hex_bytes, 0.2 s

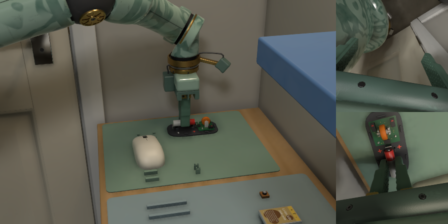R 26 444 826, 0 100 0, 13 0 -99, 13. L -924 729 602, 2 100 7, -81 -2 59, 110. Camera 1256, -1 46 89, 100 2 0

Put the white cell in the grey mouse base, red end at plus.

8037F8843800800800FFF800800800800800800000
